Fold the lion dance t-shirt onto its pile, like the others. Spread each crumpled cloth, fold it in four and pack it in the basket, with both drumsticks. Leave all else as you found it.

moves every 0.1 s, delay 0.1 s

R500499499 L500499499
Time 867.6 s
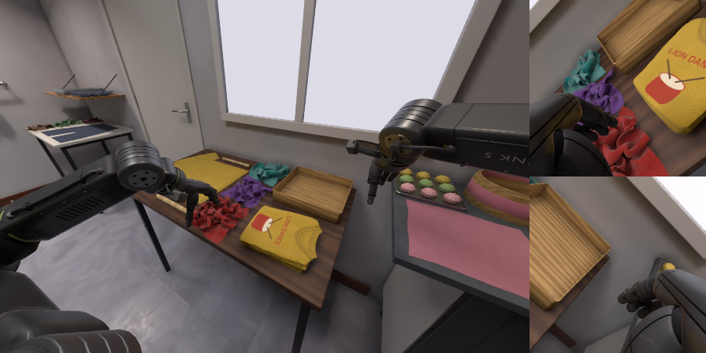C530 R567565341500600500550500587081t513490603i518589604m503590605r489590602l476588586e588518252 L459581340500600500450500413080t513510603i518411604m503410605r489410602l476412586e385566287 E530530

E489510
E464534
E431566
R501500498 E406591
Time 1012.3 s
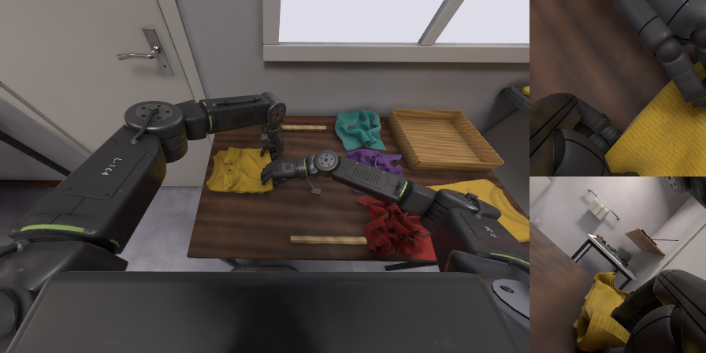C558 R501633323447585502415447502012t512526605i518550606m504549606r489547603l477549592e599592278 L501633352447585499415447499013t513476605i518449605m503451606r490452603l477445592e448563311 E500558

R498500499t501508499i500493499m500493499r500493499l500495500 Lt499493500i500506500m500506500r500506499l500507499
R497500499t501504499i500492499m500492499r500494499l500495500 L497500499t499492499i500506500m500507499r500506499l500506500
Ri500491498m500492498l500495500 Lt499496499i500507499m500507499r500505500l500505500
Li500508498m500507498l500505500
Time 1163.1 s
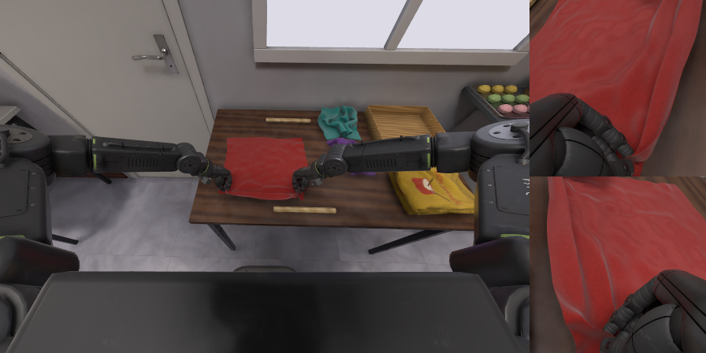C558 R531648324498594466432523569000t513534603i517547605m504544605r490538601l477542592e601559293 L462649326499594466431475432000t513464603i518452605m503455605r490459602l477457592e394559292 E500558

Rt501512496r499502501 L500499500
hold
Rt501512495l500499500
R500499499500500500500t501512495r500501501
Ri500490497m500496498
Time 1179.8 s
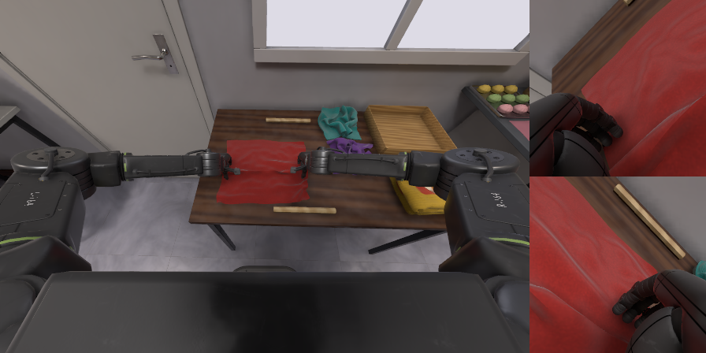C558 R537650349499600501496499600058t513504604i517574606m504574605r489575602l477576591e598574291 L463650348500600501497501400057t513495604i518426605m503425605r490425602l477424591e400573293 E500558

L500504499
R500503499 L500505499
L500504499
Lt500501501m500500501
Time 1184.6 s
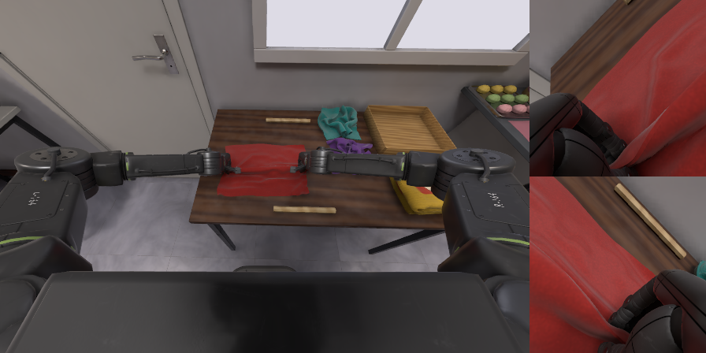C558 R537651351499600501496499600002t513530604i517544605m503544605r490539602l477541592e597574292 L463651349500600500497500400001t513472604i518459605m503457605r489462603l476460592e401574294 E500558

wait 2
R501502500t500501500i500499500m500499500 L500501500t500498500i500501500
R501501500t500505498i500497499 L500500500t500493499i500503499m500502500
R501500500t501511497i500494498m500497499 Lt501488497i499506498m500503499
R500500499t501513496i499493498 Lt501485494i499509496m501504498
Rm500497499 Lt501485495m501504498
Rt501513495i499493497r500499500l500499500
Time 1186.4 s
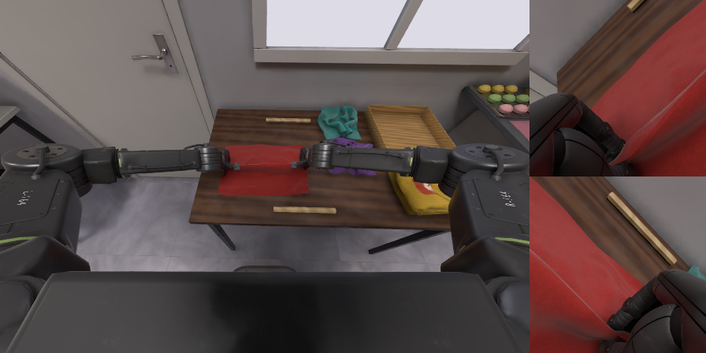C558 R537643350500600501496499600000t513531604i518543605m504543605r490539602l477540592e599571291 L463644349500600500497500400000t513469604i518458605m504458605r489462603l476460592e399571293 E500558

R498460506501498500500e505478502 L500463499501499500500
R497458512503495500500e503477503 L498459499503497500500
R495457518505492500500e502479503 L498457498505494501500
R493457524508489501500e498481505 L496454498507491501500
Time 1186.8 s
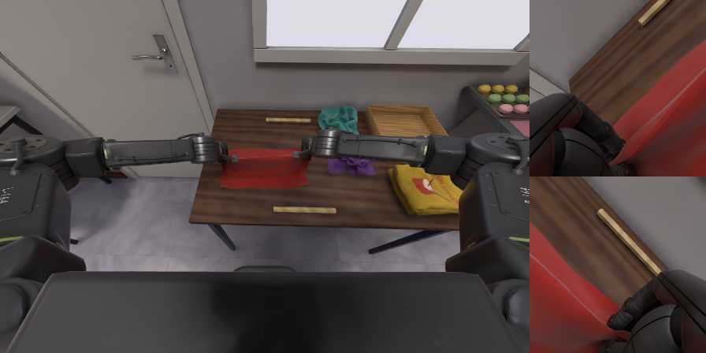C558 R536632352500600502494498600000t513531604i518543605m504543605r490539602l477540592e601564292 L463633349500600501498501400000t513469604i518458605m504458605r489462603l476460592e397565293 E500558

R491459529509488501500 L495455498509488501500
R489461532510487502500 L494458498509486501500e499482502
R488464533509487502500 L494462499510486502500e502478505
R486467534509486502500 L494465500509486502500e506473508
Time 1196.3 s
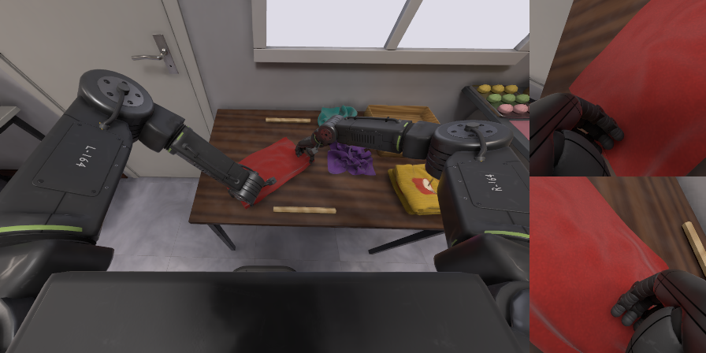C558 R541648362513598484438521575050t512508604i518570605m503570605r490571602l477573592e590565299 L483648315513598484557480420050t513492605i518429605m503429605r489429602l477427592e435551311 E500558

hold
R500500498
L500500499
R500501498
L500501499
R500501499
R500501498 L500501499
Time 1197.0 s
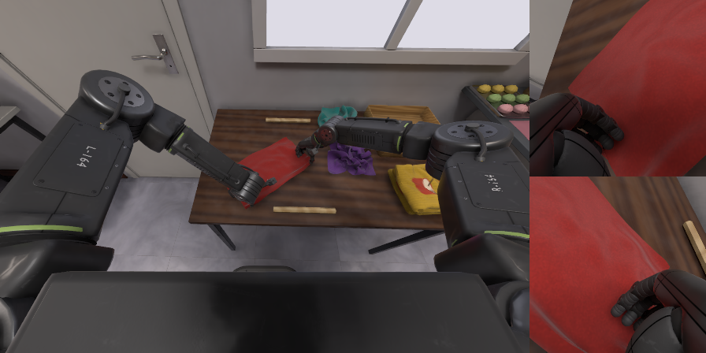C558 R541648361513598484438521575050t512508604i518570605m503570605r490571602l477573592e590565299 L483649315513598484557480420050t513492605i518429605m503429605r489429602l477427592e435551311 E500558

R501501497 L500501497
R502501495 L502501496
R503501494 L503501494
R503501494 L503501494
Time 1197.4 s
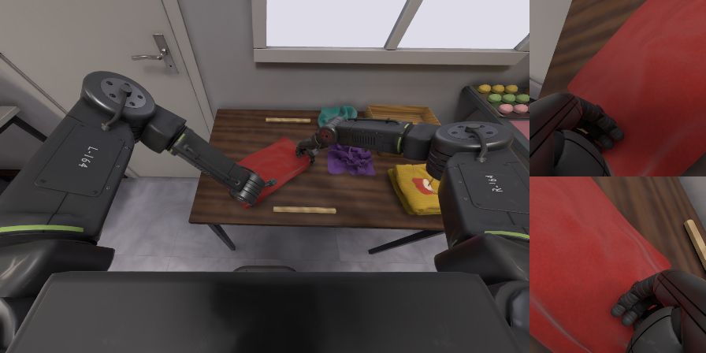C558 R542649361513598484438521575050t512508604i518570605m503571605r490571602l477573592e591565299 L484649315513598484557480420050t513492605i518429605m503429605r489429602l477427592e436551311 E500558

R504501494 L503500494
R504500494 L503500494
R504500494 L504499494
R504500493 L504499493m501500500
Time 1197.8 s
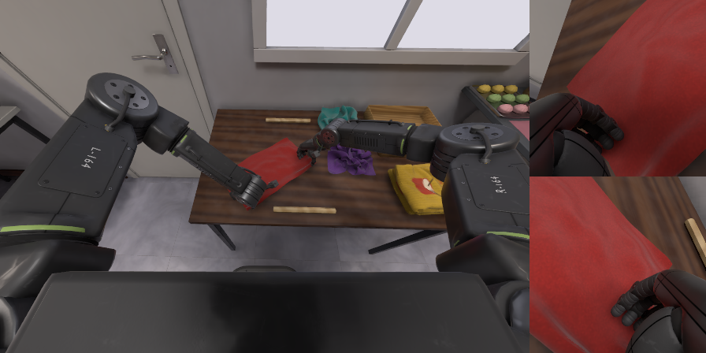C558 R543649359513598484438521575050t512508604i518570605m503570605r490571602l477573592e592565298 L484649313513598484557480420050t513492605i518429605m503429605r489429602l477427592e437552312 E500558

R504499493i499500500 L504499493
R504499493 L504500493
R504499494 L504500494
R503499494 L503500494m499500500
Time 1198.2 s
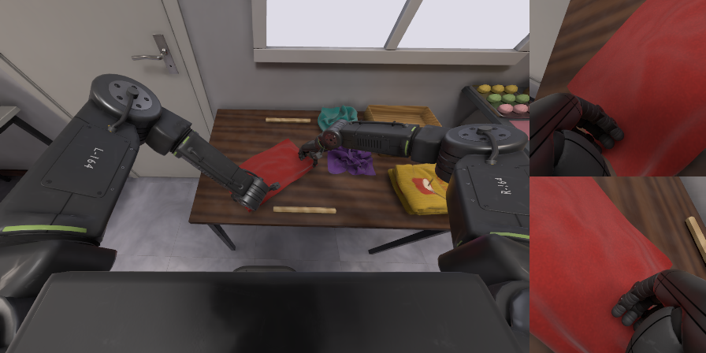C558 R544649358513598484438521576050t512508604i517570605m503571605r490571602l477573592e594565297 L486649311513598484557480420050t513492605i518429605m504429605r489429602l477427592e438553312 E500558

hold
R501499497 L501500497
hold
hold
hold
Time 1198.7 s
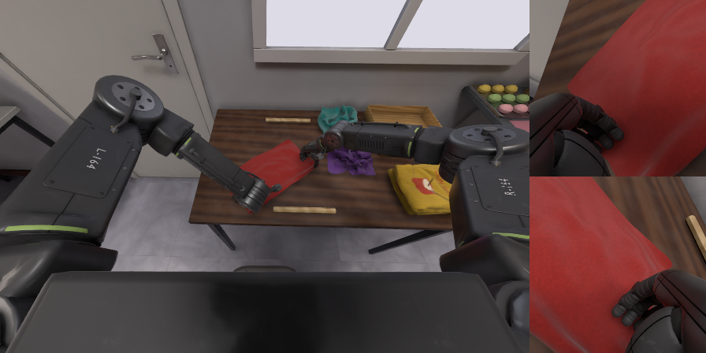C558 R545649357513598484438521575050t512508604i517570605m503571605r490571602l477573592e595564296 L487649310513598484557480420050t513492605i518429605m503429605r489429602l477427592e439553312 E500558

R499491498501501501500t500495500i500505500m501506500r500505500l500505499 L499490499501501502500t500505500i500495500m500495500r500495500l500498500
R499483498503501502500m501507500 L498479500503503503500m500494500
R499475497504502503500 L498472501504505504500l500498499
R500473496505503503500m500501500 L498470501504506504500m500499500l500498499
R499476495504504503500m499499500 L498475502504508504500e502478499
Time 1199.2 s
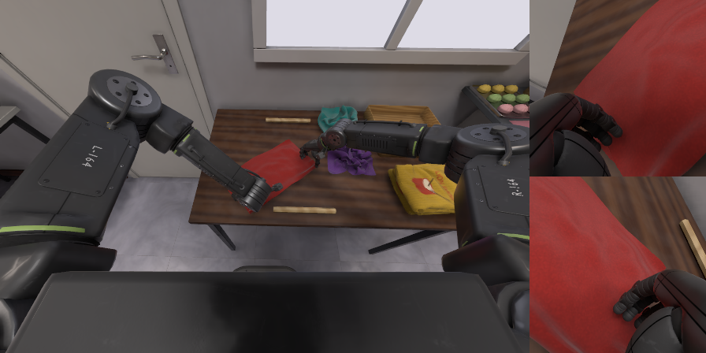C558 R545645356511598486438518576060t512503604i517575605m504577605r490576602l477577591e597563295 L486645311510598486555483419059t513497605i518425605m503424605r489424602l477425592e439550312 E500558

R499480495504505503500 L498480504504509503500e501480499
R498485494503506502500 L498485507503512502500e501483498
R498487494503508502500 L498488509503514502500
R496488493503510502500 L497488512503516502500
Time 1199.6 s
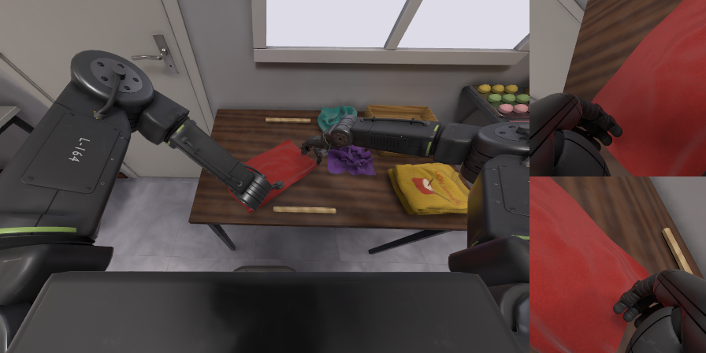C558 R545639356508599490441513580060t512503604i517575605m503576605r490576602l477578591e601560292 L486638312506599489548488413060t513497605i518425605m503424605r489424602l478426592e439544312 E500558

R495489492503512502500 L496489514503518501500
R494489490503514502500 L497489517503520501500
R493490488502515501500 L497490519503522501500
R492491488502517501500e503501497 L497491521503524500500
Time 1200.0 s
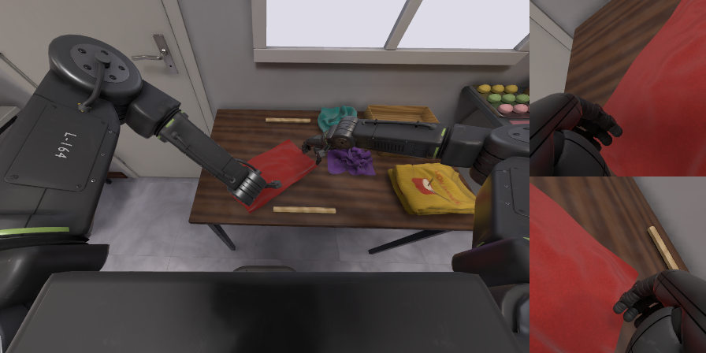C558 R544636354505600492449510586060t512503604i517575605m503576605r490576602l477578591e603559290 L485635316503600491535491407060t513497605i518425605m503424605r489424602l478426592e436539311 E500558

R491492487502519501500e501502499 L497492523502526500500e474494494
R490493487503520501500 L497493524502527500500e465504493
R489494486503521501500 L497494525502528500500e460511492
R488495486503521501500 L497495525502528500500e459517491
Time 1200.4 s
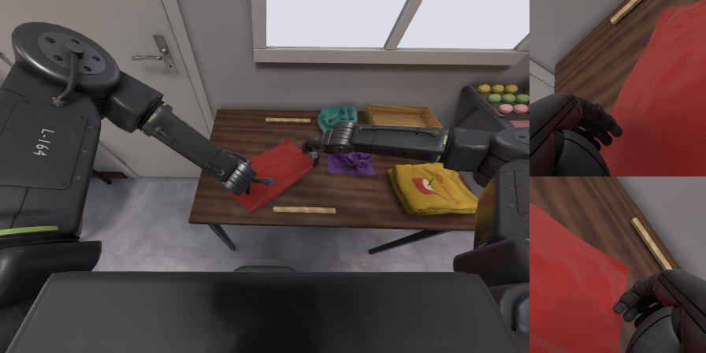C558 R542634351503600493465508594060t512503604i517575605m503576605r490576602l477578591e604560289 L484633322501600493510493401060t513497605i518425605m503424605r489424602l478426592e430536309 E500558

R488496486502521500500 L497496525502528499500e459520489
R488496487502521500500 L498497525502527499500e464519489
R488498487502520500500 L498499524502527499500e471517490
R487499487502519500500 L501499523502526499500e478514492
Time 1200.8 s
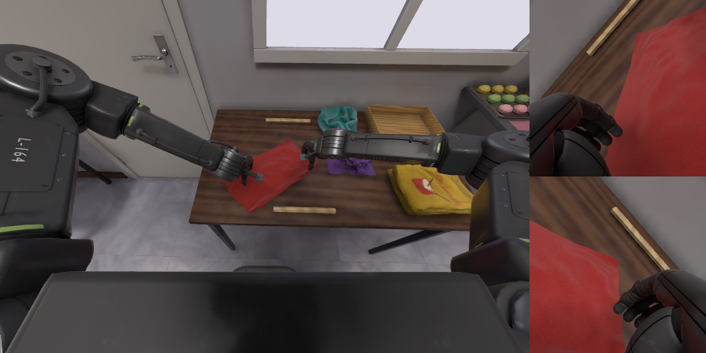C558 R538633347501600495487505599060t512503604i517575605m503576605r490576602l477578591e603562290 L484632330498600495481495402060t513497605i518425605m503424605r489424602l478426592e418541306 E500558

R486499488502519500500 L503500521502525499500e486511495
R485501488501518500500 L506501521502525498500e492509497
R484501488501518500500e479505515 L508502520502525498500e498508500
R483502488501517500500e476500518 L510503520501524498500e503507503
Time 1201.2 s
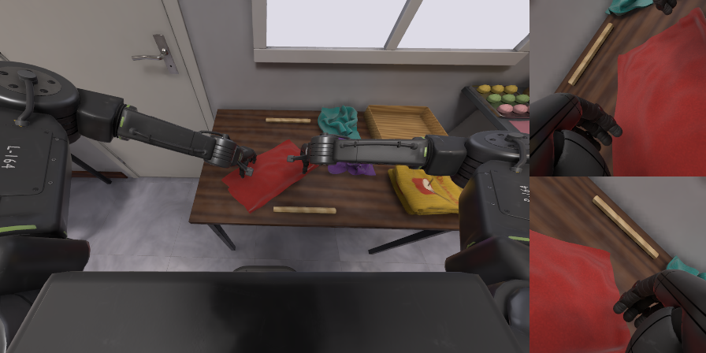C558 R535632343500600497507503600060t512503604i517575605m503576605r490576602l477578591e599565293 L485631337498600497455496411060t513497605i518425605m503424605r489424602l478426592e413544304 E500558

R483502488501517499500e473494520 L513503519501523499500e509505505
R482503488501517499500e467483524 L514504519501522499500e516503507
R482504489501516499500e461473527 L516504518501522499500e520500509
R482504490501515499500e457467527 L516505517501521499500e525498510
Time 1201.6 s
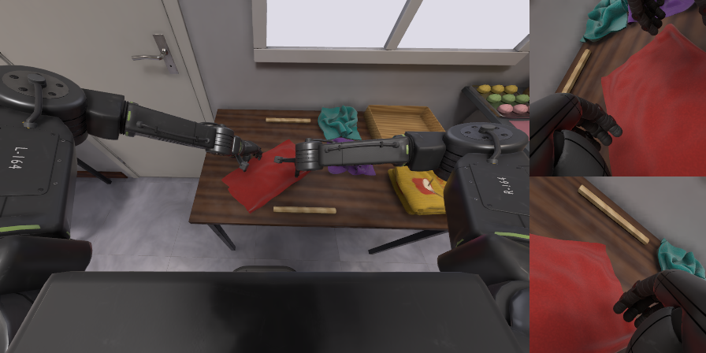C558 R529633339499600498528502596060t512503604i517575605m503576605r490576602l477578591e592564298 L488633344498600498432498427060t513497605i518425605m503424605r489424602l478426592e415546305 E500558

R483504491501515499500e455468524 L517504517501520499500e528497510
R483504491501514499500e456472520 L517505516502519499500e525505509
R484504491500513499500e457477516 L517504516502518499500e515517505
R485504492500512500500e461482513 L516505514501516499500e507529503
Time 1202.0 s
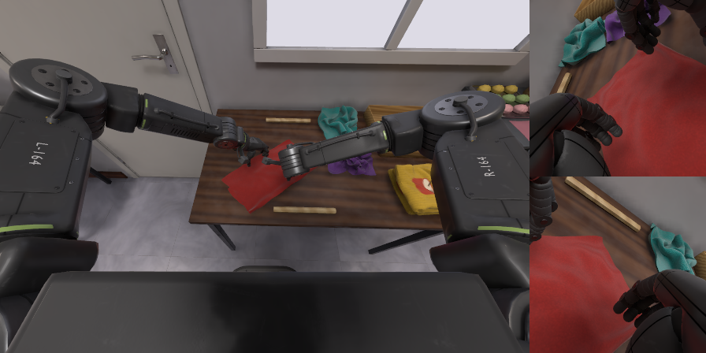C558 R523635337500600500543501591060t512503604i517575605m503576605r490576602l477578591e580555306 L494635349499600499417498444060t513497605i518425605m503424605r489424602l478426592e422545308 E500558

R486504493500511500500e465486510 L515505512501515499500e505535502
R487504493500510500500e469490507 L513505509500514499500e504534500
R489503494500509499500e472494506 L512505508500512499500
R493502495e481497503 L508504505500509499500
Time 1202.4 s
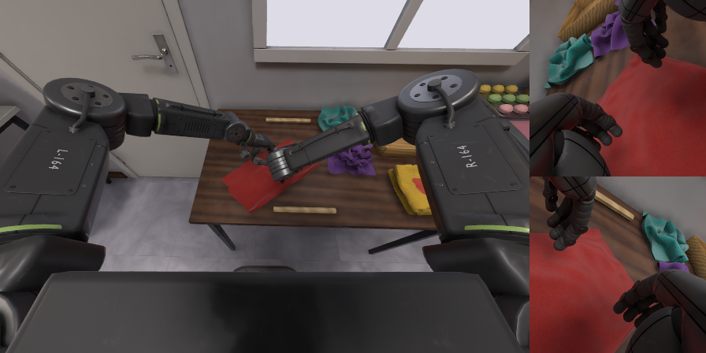C558 R519636335500600500553500585060t512503604i517575605m503576605r490576602l477578591e569549309 L498636354499600500409499458060t513497605i518425605m503424605r489424602l478426592e425554309 E500558

R496501497e488498502 L505502502
R498501498501502500500e494499501
Re498501500
hold
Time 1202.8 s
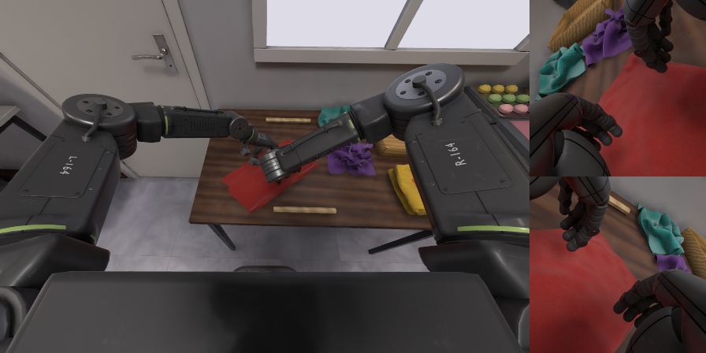C558 R517637334500600500558500582060t512503604i517575605m503576605r490576602l477578591e564548310 L500637355500600499406500465060t513497605i518425605m503424605r489424602l478426592e426559309 E500558

R500499499500500500500
hold
hold
R503499501500497500500t500504500i500497500m500497500r500497500l500497501e502496499 L498498498501497500500t500498500i500503500m500503500r500502500l499501500
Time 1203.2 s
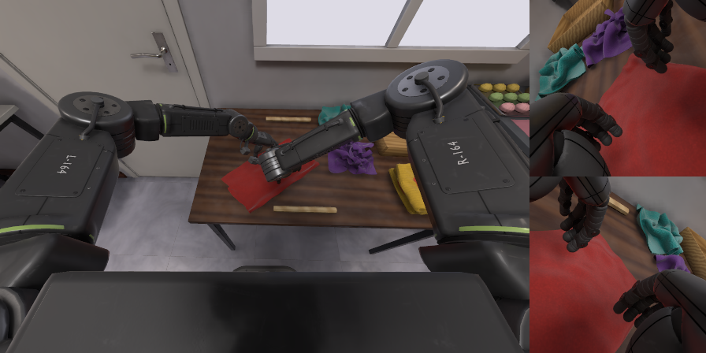C558 R517635334500600500558500581060t512503604i517575605m503576605r490576602l477578591e564547310 L500636356500600500406500465060t513497605i518425605m503424605r489424602l478426592e425558309 E500558

R505498504500495500500t500506500i500494500m500495500r500495500l500495501e503492499 L495498497501493500500t500496500i500505500m500505500r500504500l499503500
R507497507501493500500t500506500m500495500e503490499 L492497496500490500500i500506500m500505500r500504500l499502500
R509496509501491499500t500505500i500495500m500495500r500495500l500495500e507490498 L491496495500488500500t500496500i500505500m500505500r500505500l500500499e498481499
R510497511501490499500i500499500m500499500 L490496494500486500500t500496500m500504500r500505500l500498498e495482499
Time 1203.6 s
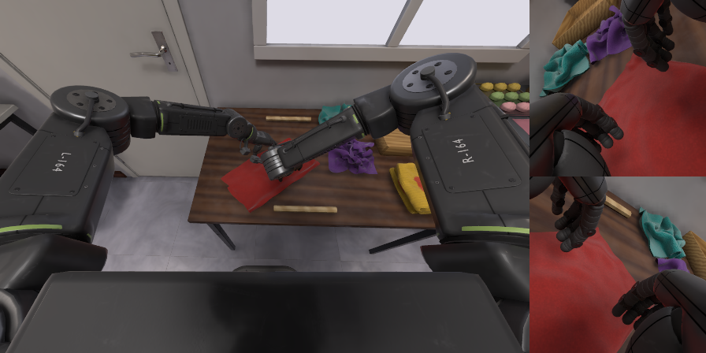C558 R518635335500600500555500584051t512508604i517570605m503572605r490572602l477573592e564545310 L499635355500600500408500460053t513494605i518429605m503428605r489427602l477431593e425555309 E500558

R511497513501488499500t500508500i500496500m500498500 L489496493500484500500t500496500l499498498e492487498
R512496514502488499500t500501500i500499500m500499500 L487495492500482500500t500499500i500501500m500501500l499492498e489492497
R512497515502487500500t500506500i500496500m500497500 L487496492500481500500t500494500i500504500m500502500l499494498e485497495
R512497516502486500500t500497500i501501500m500499500 L486497491500480500500t500499500i500501500m500501500l500501499
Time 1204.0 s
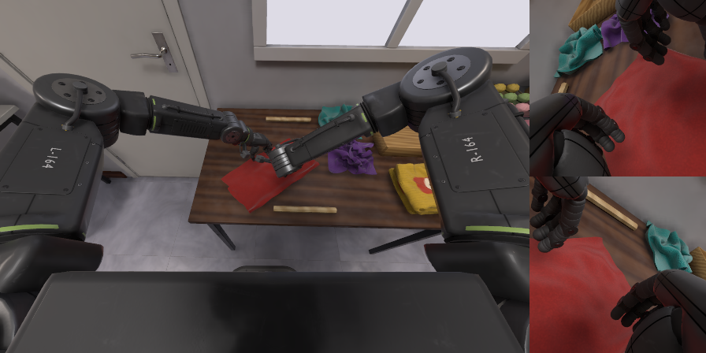C558 R521634339501600501545498589042t513514604i517567605m503569605r490568602l477569592e568543309 L496635354500600500416500446046t513490605i517432605m503432605r489432602l477429592e423550308 E500558

R512497518502485500500t500498500m500499500e522499494 L486497491500479500500i500499500m501500500
R512497519502484500500e526506493 L485497491501478500500i500498500m500499500
R511497520502484500500e529511492 L484497491501477500500
R509498520501483500500e527515492 L483498491501476500500
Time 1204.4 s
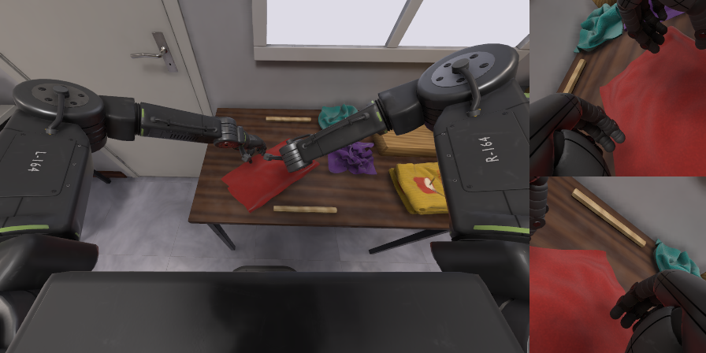C558 R525633344501600503531497595043t512512604i518568605m503568605r490568602l477569592e574542307 L491634351500600500429500430043t513489605i518433605m504433605r489432602l477430592e417552306 E500558

R508499521501483500500e527515491 L483498491501476500500
R506499522501483500500e523516492 L483499490500475500500
R505499523501482500500e521517492 L483499490500475500500
R503499524501482500500e517516493 L482499489500475500500
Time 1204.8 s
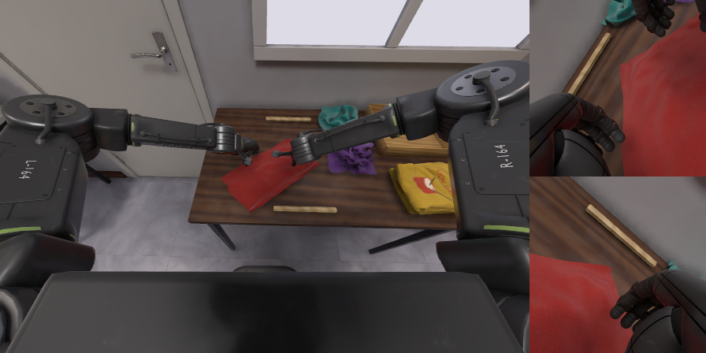C558 R527633351501600504514496599044t512512604i518568605m503568605r490568602l477569592e582546305 L486633349500600500449500414044t513489605i518432605m503432605r489432602l477430592e411556303 E500558

R503501525501482500500e512515495 L481500489501475500500
R502502525501482501500e507511497 L481501488501475500500
R501502526501482501500e502505499 L482502488501475500500
R501502526500482501500e499506501 L482503488500475500500
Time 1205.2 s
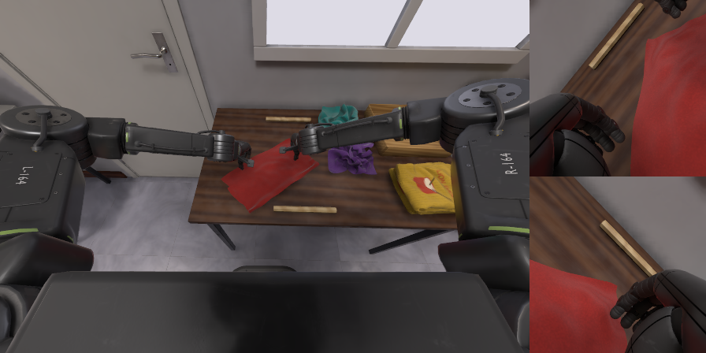C558 R528634358500600504497496600044t512512604i518568605m503568605r490568602l477569592e586550303 L481633346500600500470500405044t513489605i517432605m503432605r489432602l477430592e408559301 E500558

R500503526500482500500e497508501 L482504488500475500500e500506499
R500504525500482500500 L482505488500475500500e501504500
R500504524501482500500e493508503 L483505488500476500500
R501505524501483501500e491509504 L485506488500477500500e504502502
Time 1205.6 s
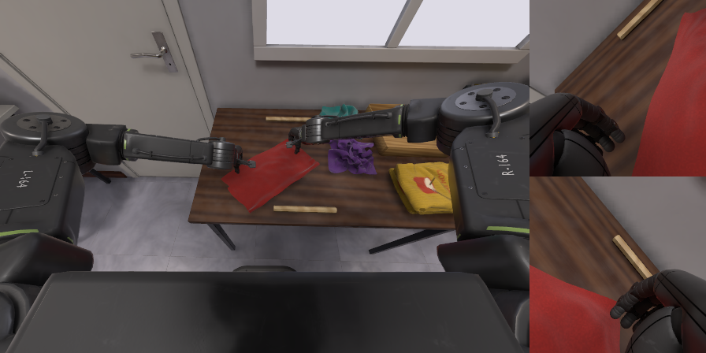C558 R528635367499600504476496597044t512512604i518568605m503568605r490568602l477569592e586551303 L475634343500600501499501400044t513489605i517432605m503432605r489432602l477430592e407561300 E500558

R501505522501484501500e490510504 L486506489500478501500e508499505
R500506521501485501500e488511505 L487506489500479501500e510494507
R500506519501486500500e487512505 L488507491500480501500e512492508
R500507517501487500500e487514505 L489508491500480500500e513492508
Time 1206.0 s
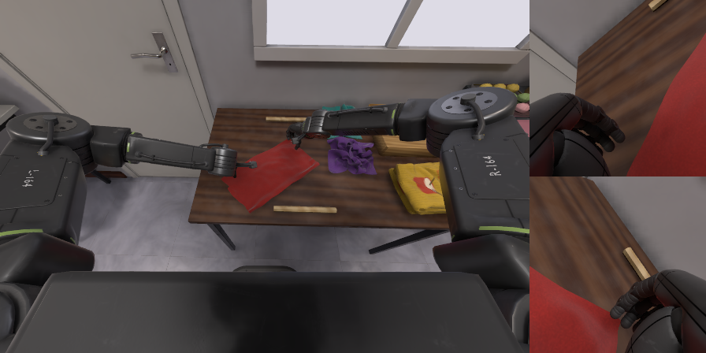C558 R528637373498600503461496592044t512512604i518568605m503568605r490568602l477569592e583554305 L471636340501600500520500402044t513489605i517432605m503432605r489432602l477430592e408561301 E500558

R499508515500488500500 L490509492500482500500e516492509
R498511513499489499500 L492512493500483500500e516493509
R497514511499490499500 L493514494500485501500e517495509
R497516509498491498500 L494516494500486501500e516498508
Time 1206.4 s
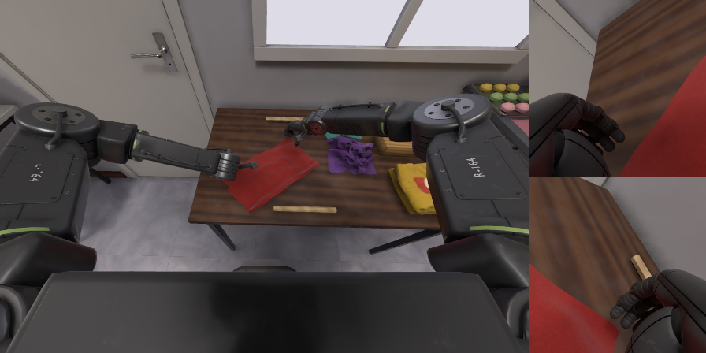C558 R528640379498600502448497585044t512512604i518568605m503568605r490568602l477569592e579558306 L467639337501600501542500409044t513489605i518432605m503432605r489432602l477430592e412558304 E500558

R497516507498492498500 L495515495500488501500e515500507
R498512504498494498500 L496511496500491500500e511500505
Le507500503
hold
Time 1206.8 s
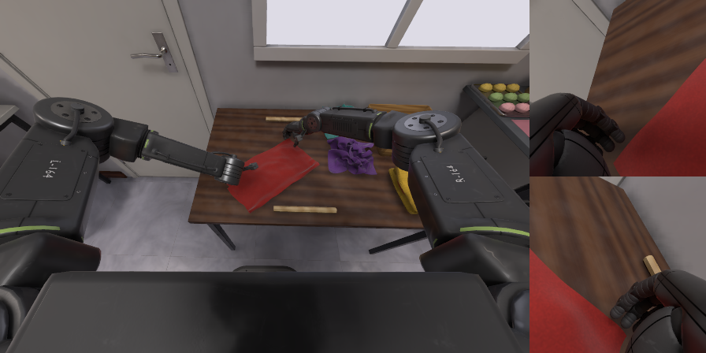C558 R527644382500600500440500580044t512512604i518568605m503568605r490568602l477569592e575566306 L466644336500600500553500415044t513489605i517432605m503432605r489432602l477430592e416558306 E500558

hold
hold
hold
R499501498 L501501499
R499503498 L501504499500499500500e507499503
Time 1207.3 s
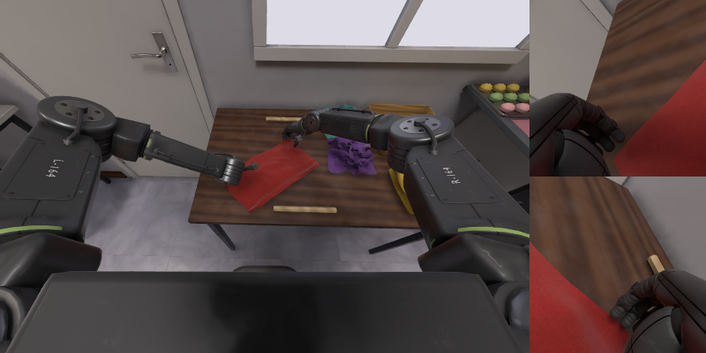C558 R527645382500600499439501579044t512512604i518568605m503568605r490568602l477569592e574567306 L465645336500600500555500417044t513489605i518432605m503432605r489432602l477430592e417558306 E500558

R498505498501500500500 L501506499e509497504
R498506499 L501507499500498500500e510499504
R499506499 L500507499500498500500e508500503
R499506499 L501507499500498500500
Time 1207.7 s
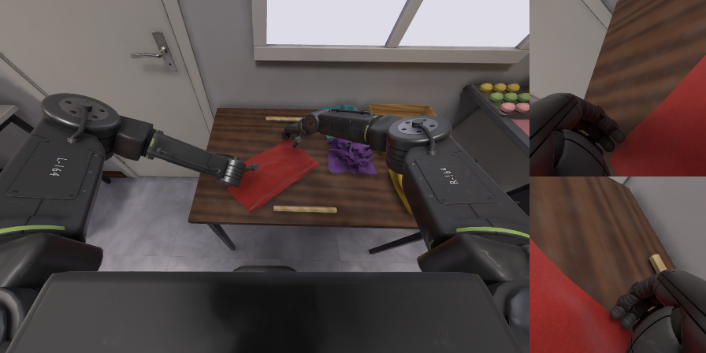C558 R527647382500600500439500579044t512512604i518568605m503568605r490568602l477569592e573568306 L466646336500600500556500417044t513489605i517432605m503432605r489432602l477430592e419557307 E500558

hold
hold
hold
hold
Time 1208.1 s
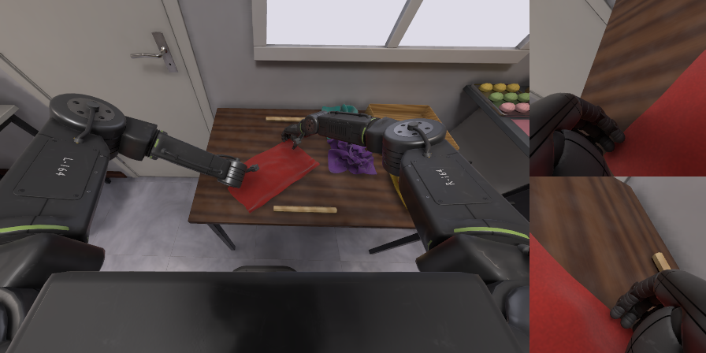C558 R527648382500600500439500579044t512512604i518568605m503568605r490568602l477569592e572570306 L466648336500600500557500418044t513489605i517432605m503432605r489432602l477430592e420558307 E500558

hold
hold
R500499498
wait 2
R500499498 L500500499
R500501498 L500501499
R500502498 L500503499
R500503498 L500504499
R499503498 L500504499
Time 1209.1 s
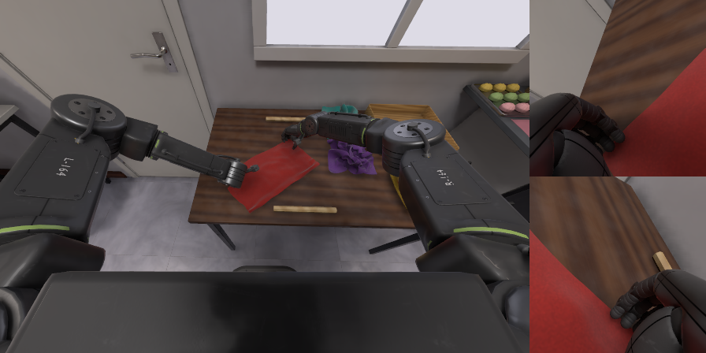C558 R527649382500600500439500579044t512512604i518568605m503568605r490568602l477569592e572570306 L466649336500600500558500418044t513489605i518432605m503432605r489432602l477430592e421558307 E500558

R500503498 L500504499
Rt500499500
hold
Rt501499500 L499503499
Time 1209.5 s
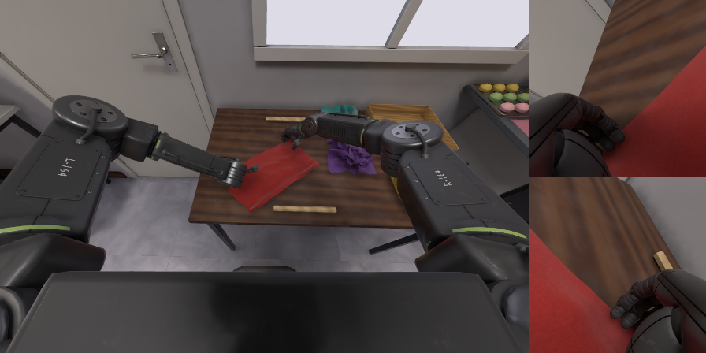C558 R527649383500600500439500579043t512512604i518568605m503568605r490568602l477569592e572571306 L466649336501600500558500418044t513489605i518432605m503432605r489432602l477430592e421559308 E500558

L499503499500500501500
hold
R500503498t501499501 Lt499500500
Ri499500500 Lm501500500
Rt501498501
hold
Rm501500500
hold
Lt499499500
L500503499500500500500m499500500
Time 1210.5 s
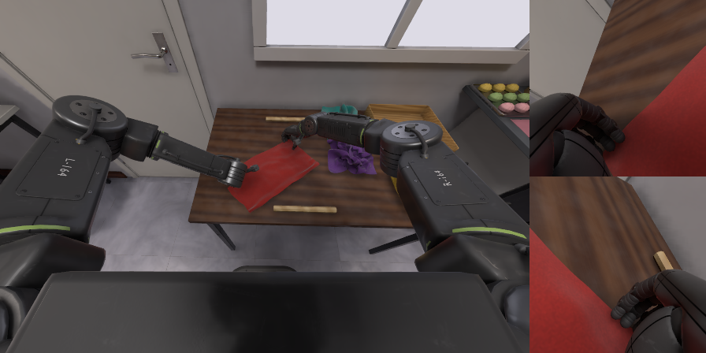C558 R527649383500600500439500579043t512512605i517568605m504568605r490568602l477569592e572571306 L466649336500600500558499418044t513489604i517432605m503432605r489432602l477430592e421559308 E500558

Rt502497500m499500500
R500503499
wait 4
R500503498499500500500t501497500
hold
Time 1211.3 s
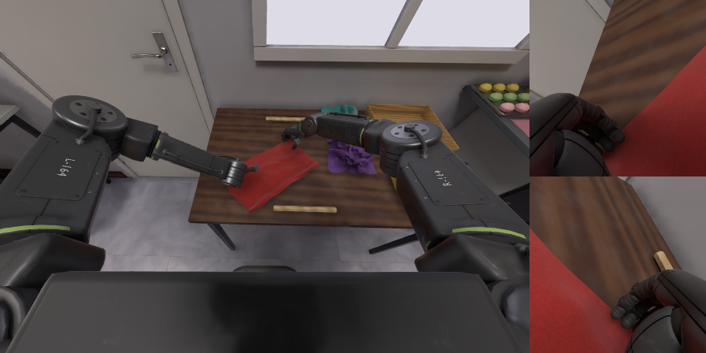C558 R527649383500600500439500579044t513511605i517568605m503567605r490568602l477569592e572571306 L466649336500600499558499418044t513489604i517432605m503432605r489432602l477430592e421559308 E500558

hold
Ri501500500 Lm500500501
hold
Rt501499500 Li501500500
hold
Rt500499500 Lm501500500
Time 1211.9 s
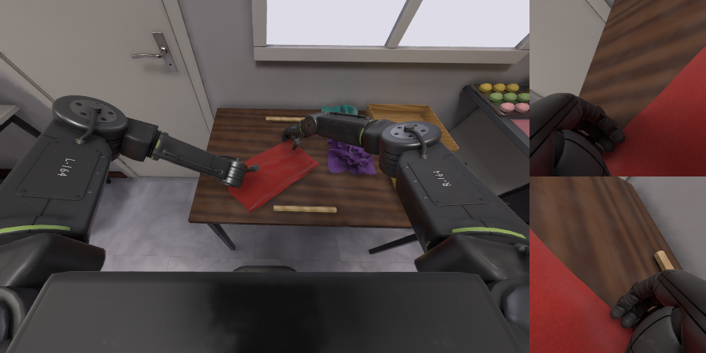C558 R527649383500600499439501579045t513510604i518568605m503568605r490568602l477569592e571571306 L466649336500600500558499418044t513489604i517432605m503432605r489432602l477430592e421559308 E500558

Rm500501501 Li499500500
Rt500499500 Li499500500
Rt499500500
hold
R499503498 L499503499499500500500
hold
Rt500501500i500499501 Lm499499500
hold
Lm499499501
hold
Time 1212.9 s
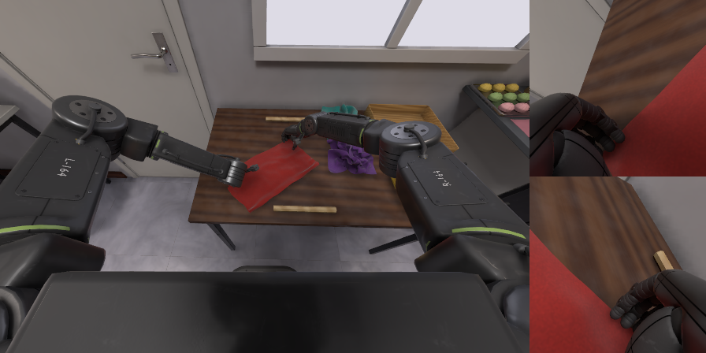C558 R527649383500600500439500579045t513510604i518567606m503568605r490568602l477569592e571571307 L466649336500600499558499418044t513489604i517432605m503432605r489432602l477430592e420559308 E500558

hold
Rt499501500
Ri500500499
hold
Lt499499501i501500501m500499501
hold
Rt500501500 Li501500500
Lt499499500
Lm500499500
hold
Lt499499499i499500500
Rm501501501
hold
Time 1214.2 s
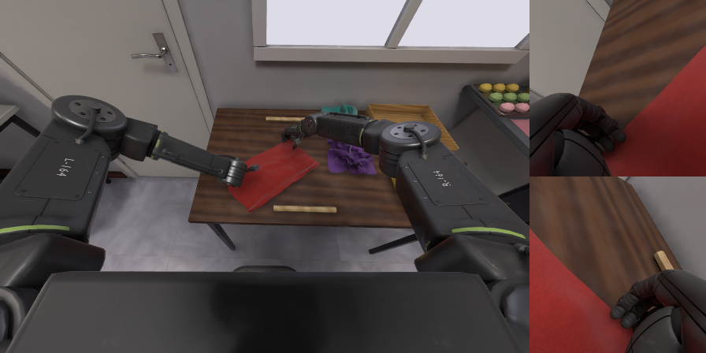C558 R527649383500600500439500579044t513511604i518567605m503568605r490568602l477569592e571571307 L466649336500600499558499418044t513489605i518433605m503432605r489432602l477430592e420559308 E500558

R500503498500500500500t500502500
hold
Rm500501501
hold
R499503498
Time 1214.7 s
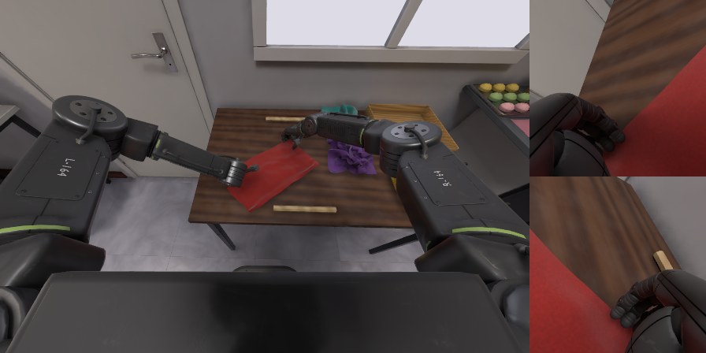C558 R527649383500600500439500579044t513511604i518567605m504568605r490568602l477569592e571571306 L466649336500600499558499418043t512489604i518433605m503432605r489432602l477430592e420559308 E500558

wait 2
Rt499503501i500499501m500499501r500498500l500499500 Lt500498500i500502500m500501500r500502500l500502500
Rt500508500i500493500m500493500r500493500l500493500 Lt500493500i500507500m500507500r500508500l500508500
Rt500512500i500488500m500488500r500488500l500488500 Lt500488500i500512500m500512500r500512500l500513500
R500502498t500512500i500487500m500487500r500488500l500489500 Li500512500m500512500r500512500l500512500
Rt500512500i500495500m500495500r500495500l500496500 Lt500489500i500506500m500505500r500506500l500505500
